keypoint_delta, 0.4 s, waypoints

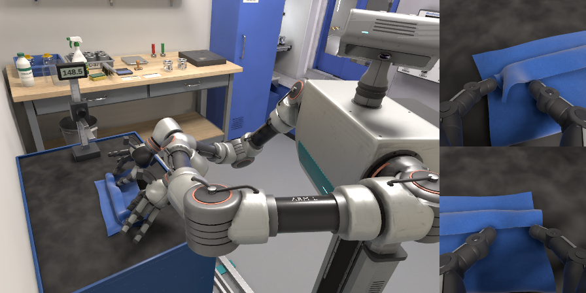R -301 636 828, -70 64 -31, -45 -7 89, 38, tips 0 -28 145, 23 103 129, 0 27 146, -23 102 129. L -216 637 659, -74 65 -17, -16 7 98, 37, tips 0 28 145, 23 -103 129, 0 -26 146, -23 -103 129. Base. Camera 1624, 4 51 86, 100 -7 0

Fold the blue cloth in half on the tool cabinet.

R462505487498498503502499495t500500500i500500500m500500500r500500500 L459505468499500506501500497t500500500i500500500m500500500r500500500 B500500500
